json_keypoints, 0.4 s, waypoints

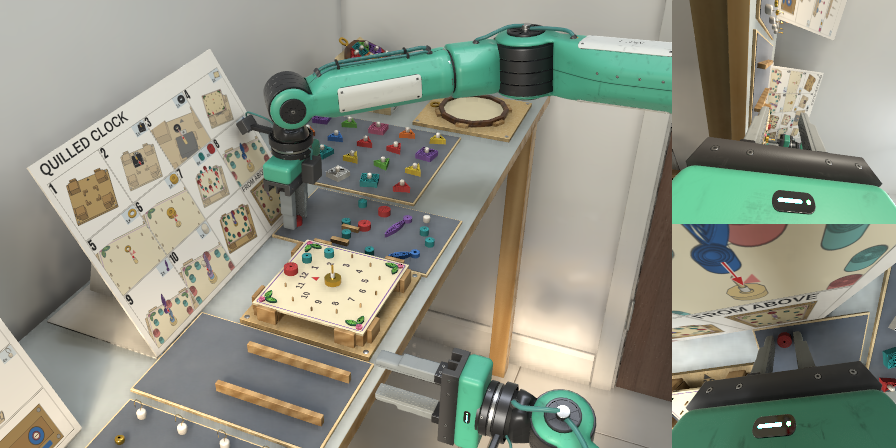R 770 -139 22, 1 0 -100, 0 -100 0, 28. L 476 188 59, 100 1 1, -1 0 100, 44. Base. Camera 207 874 768, 36 -75 -55, -91 -42 -3
{"right": {"points": [769.8, -139.6, 141.8, 770.4, -115.4, 21.8, 770.4, -163.3, 21.7]}, "left": {"points": [355.9, 187.4, 58.7, 475.7, 188.2, 91.6, 476.1, 187.9, 27.3]}, "base": [0.0, 0.0, 0.000]}

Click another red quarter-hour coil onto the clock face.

{"right": {"points": [770.0, -141.3, 142.1, 770.5, -130.0, 22.2, 770.6, -150.0, 22.0]}, "left": {"points": [356.1, 187.5, 58.5, 475.9, 188.3, 91.4, 476.3, 188.1, 27.2]}}
